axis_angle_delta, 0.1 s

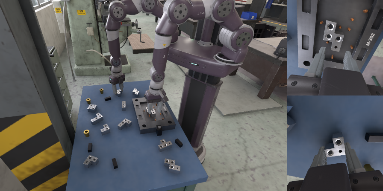R 333 -355 28, 0 0 -100, 100 -1 0, 43. L 337 -8 73, 0 0 -100, -88 48 0, 44. Base. Camera 849 441 649, -56 -59 -58, -73 68 2

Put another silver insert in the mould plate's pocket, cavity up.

right position: 0.0 0.0 0.2; rotation: 0.76 0.64 -0.12 0.1; gripper: 0.7
left position: 1.7 2.7 1.2; rotation: 0.00 0.00 1.00 15.4; gripper: 5.8
